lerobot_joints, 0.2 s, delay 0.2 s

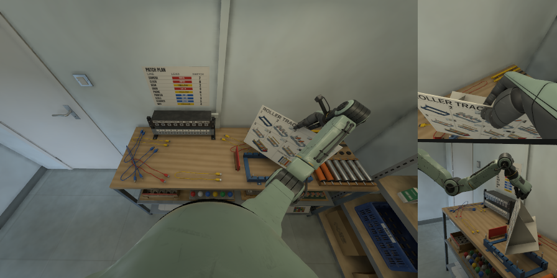R joints 48 50 75 23 -97 21, 654 -437 402, 21 48 -85, 66 -71 -24, 0, tips 19 45 147, 23 61 148, 8 54 76, -14 52 67. Torso joints 824. Base. Head 2 51. Camera 107 3 948, 63 3 -78, 4 -100 0
{"j1.pos": 47.5, "j2.pos": 49.6, "j3.pos": 75.2, "j4.pos": 23.0, "j5.pos": -97.4, "j6.pos": 21.3, "grip.pos": 0, "thumb_x.pos": 19.0, "thumb_y.pos": 45.2, "thumb_z.pos": 147.3, "index_x.pos": 22.8, "index_y.pos": 60.6, "index_z.pos": 148.4, "middle_x.pos": 8.1, "middle_y.pos": 53.7, "middle_z.pos": 75.7, "ring_x.pos": -13.5, "ring_y.pos": 52.2, "ring_z.pos": 67.4, "t1.pos": 823.8, "forward.pos": 0.0, "left.pos": 0.0, "turn_left.pos": 0.0, "pan.pos": 2.4, "tilt.pos": 51.0}

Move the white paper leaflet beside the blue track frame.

{"j1.pos": 48.6, "j2.pos": 46.0, "j3.pos": 80.8, "j4.pos": 14.3, "j5.pos": -94.6, "j6.pos": 34.5, "grip.pos": 0, "thumb_x.pos": 23.6, "thumb_y.pos": 66.3, "thumb_z.pos": 139.2, "index_x.pos": 26.9, "index_y.pos": 42.0, "index_z.pos": 139.4, "middle_x.pos": 8.1, "middle_y.pos": 53.7, "middle_z.pos": 75.5, "ring_x.pos": -13.5, "ring_y.pos": 51.7, "ring_z.pos": 67.5, "t1.pos": 823.8, "forward.pos": 0.0, "left.pos": 0.0, "turn_left.pos": 0.0, "pan.pos": 2.4, "tilt.pos": 51.0}
